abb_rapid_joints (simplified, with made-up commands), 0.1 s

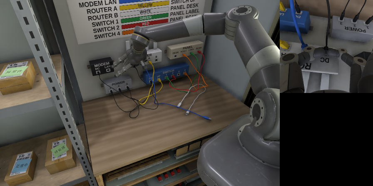R joints 45 72 77 92 -125 71 -47, 813 -48 227, 56 -15 -82, 17 98 -6, 5, tips 0 -16 157, 30 124 158, 0 12 160, -30 125 156. Torso joints 883. Base. Camera 2 438 711, 68 -44 -59, -56 -82 -4
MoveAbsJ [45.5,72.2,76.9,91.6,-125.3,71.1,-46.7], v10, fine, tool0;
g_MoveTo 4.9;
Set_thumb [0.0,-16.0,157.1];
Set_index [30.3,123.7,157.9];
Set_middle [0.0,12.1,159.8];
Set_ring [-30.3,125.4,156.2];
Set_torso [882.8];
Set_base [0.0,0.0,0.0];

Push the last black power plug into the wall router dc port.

MoveAbsJ [45.8,72.5,77.3,92.2,-126.5,71.5,-46.2], v30, fine, tool0;
g_MoveTo 0.0;
Set_thumb [0.0,2.8,144.2];
Set_index [30.3,126.4,155.7];
Set_middle [0.0,-18.2,138.1];
Set_ring [-30.3,120.0,160.9];
Set_torso [883.7];
Set_base [0.2,0.0,0.0];
